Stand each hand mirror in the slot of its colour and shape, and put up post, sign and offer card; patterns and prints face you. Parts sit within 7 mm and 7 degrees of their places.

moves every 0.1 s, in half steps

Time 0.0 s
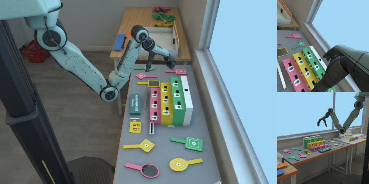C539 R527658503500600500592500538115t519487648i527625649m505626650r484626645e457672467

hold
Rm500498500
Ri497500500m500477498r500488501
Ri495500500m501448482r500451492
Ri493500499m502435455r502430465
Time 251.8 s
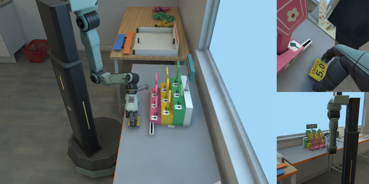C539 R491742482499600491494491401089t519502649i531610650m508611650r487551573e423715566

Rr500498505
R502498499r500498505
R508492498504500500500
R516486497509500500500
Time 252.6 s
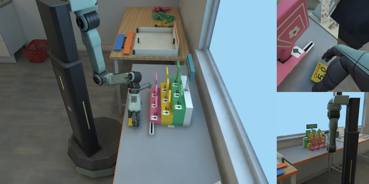C539 R495739481500600500494500400097t519498649i531614650m508614650r487548579e430714560

hold
hold
R501504497498498501500
R499508494
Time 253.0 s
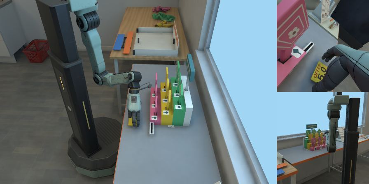C539 R495739481500600500494500400097t519498649i531614650m508614650r487548579e430715560

R498518496
R499524498
R500522500
R500514500
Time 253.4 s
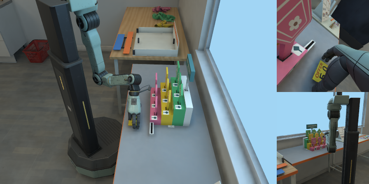C539 R495743480499600500495500400097t519498649i531614650m508614650r487548579e429715561

R500506500
hold
hold
Rt500503500i500498500m500497500
Rt500505500i500496500m500496500
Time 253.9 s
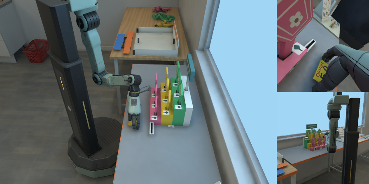C539 R495744480500600499495499400096t519498649i531614650m508614650r487548579e428715561

hold
Rt500504500i500496500m500496500
Rt500504500i500496500m500496500
Rt500504500m500496500
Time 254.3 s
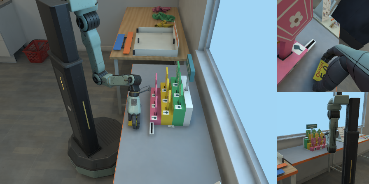C539 R495744480500600499495499400085t519504649i530608650m508608650r487548579e428715561

Rt500504500i500496500m500495500
Rt500504500i500496500m500495500
Rt500504500m500495500
Rt500499500i500496500m500500499
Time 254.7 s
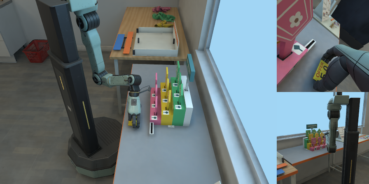C539 R495744480499600499495499400078t520507649i530604650m508604650r487548579e428715561

Rt500502500i501500500m500499499
Rt500506500i500499500m500497499r500500498
Rt500512500i500498500m500495500r500500496
Ri499496500
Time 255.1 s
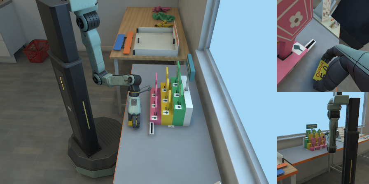C539 R495744480500600499495499400076t519508649i531604650m508604650r487548578e428715561

R500498500i500495500m500494500r500500496
R500492500m500493499r500500497
R500484500t501510500r500500497
R500476500r500501497
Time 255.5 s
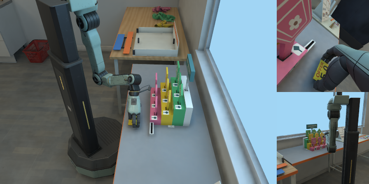C539 R495742480500600499495499400076t519509649i531604650m509603650r487548573e429715561

R500470500
R500466500i499495500r500501497
R500472500
R500488500r500501497
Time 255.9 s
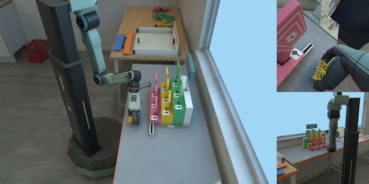C539 R495736480500600499495499400075t520509649i531604650m509603650r487550570e431714560

hold
hold
R500484500r499502499
R501468497500498496500
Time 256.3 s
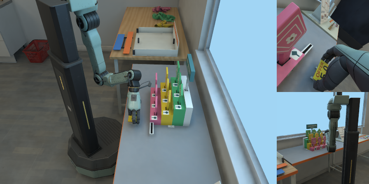C539 R495734480500600499495499400075t520509649i530604650m508603650r487551568e431714559

R505458491500498485500
R506456484499496474500
R509466481497496466500
R509484481497496464500
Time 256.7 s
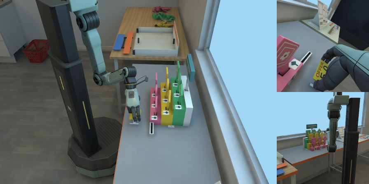C539 R497726477517598499497499400075t520509649i530604650m509603650r486552567e430714559

R509494482497496464500
R508496483498498461500
R505498482498498461500
R507500481498498461500
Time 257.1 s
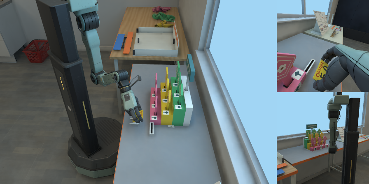C539 R500724473544590498499498400075t520509649i530604650m509603650r486552567e423715564

R507502481498496461500
R508504483498496461500
R508506483496498462500
R510506484496498462500
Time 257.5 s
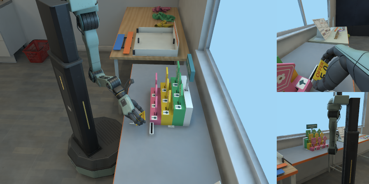C539 R503724469568573498502496400075t520509649i530604650m509603650r486552567e419715570

R510508484496498462500
R509510485494500463500
R507508486494502463500
R507506486496504462500
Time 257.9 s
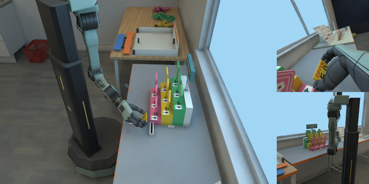C539 R506724465586551496501492400075t520509649i530604650m508603650r486552567e418715574

R508502488498506463500
R511498490501506464500
R517494494504504465500
R522492499504502465500t499510500
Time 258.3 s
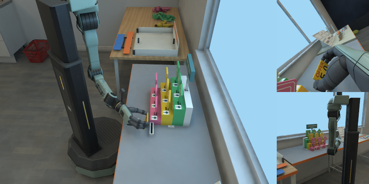C539 R509723463596526493495493400075t520509649i530604650m508603650r486552567e417715574

R525496502505500469500
R525502502506498475500
R523512502506496480500
R519524502504498485500
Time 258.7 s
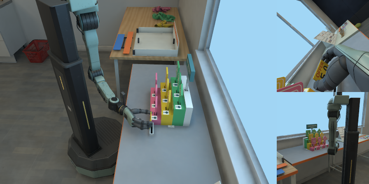C539 R515723463600506495495498400075t519508649i530603650m508603650r486552567e418715571

R513526500503500492500
R506522499
R502514499
R500506500
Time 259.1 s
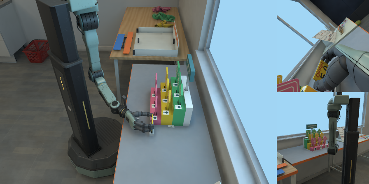C539 R517727463600503495495499400075t519508649i530603650m508603650r486552567e419715570

hold
hold
R498506501501502502500
R499514503
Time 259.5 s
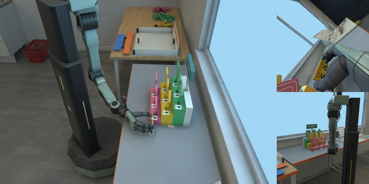C539 R517728463600503495495499400075t519508649i530603650m508603650r486552567e419715570

R501520502500502500500
R500520500t501511500i500496500
R499512498
hold
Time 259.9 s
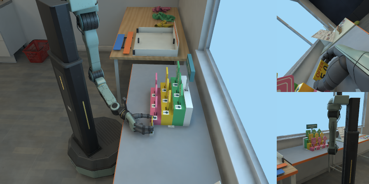C539 R516732463600503494494499400075t519509649i531603650m509603650r486552567e419715570

R500500500
hold
Rt501508500i500497500m500496500
R500504500t500503500i500499500m500499500
R501508502t500499500i500501500m500501500
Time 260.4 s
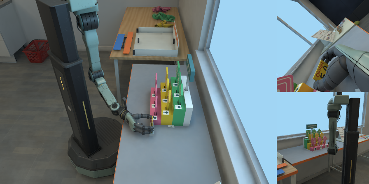C539 R517732463600503494494499400077t519508649i531604650m509604650r486552567e419715569

R501506502
Rt500499500i500501500m500501500
R500500500t500499500i500501500m500501500
Rt500497500i500503500m500503500
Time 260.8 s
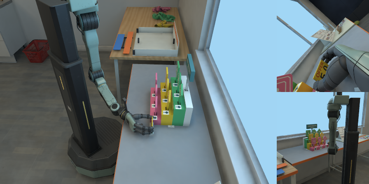C539 R517733463600503494494499400080t519506649i531605650m509605650r486552567e419715569

Rt500494500i500506500m500507500r500498503
Rr501497507
Ri500504500r501497508
R498498501r501498508
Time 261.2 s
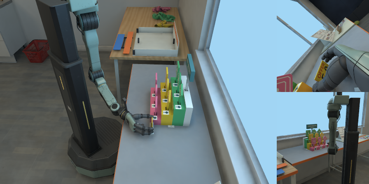C539 R517733463600503494494499400091t519501649i531611650m509612650r487549575e419715569

R489494501t500498500i500502500m500501500r500499506
R476490500
R454480501
R438468504500498500500
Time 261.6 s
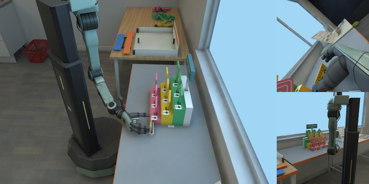C539 R509730464600504494494499400094t519499649i531613650m509612650r487548579e418715572

R440454504
R453444502
R474438501500500500500
R490440502
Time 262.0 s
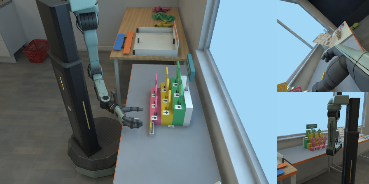C539 R500717464600504494494500400094t519499649i531613650m509612650r487548579e417715579

R498454501
R500472500
R500486500
hold
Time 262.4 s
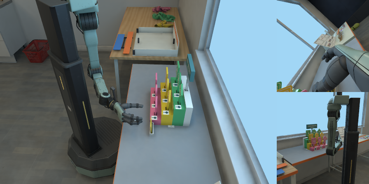C539 R500712464600504494494500400094t519499649i531613650m509612650r487548579e416715579

hold
hold
hold
hold
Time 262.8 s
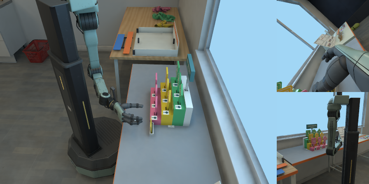C539 R500712464600504494494500400094t519499649i531613650m509612650r487548579e416715579

hold
hold
hold
hold
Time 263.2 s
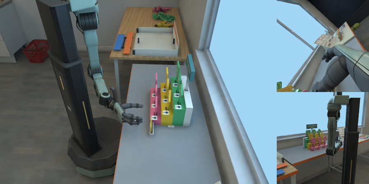C539 R500712464600504494494500400094t519499649i531613650m509612650r487548579e416715579

done
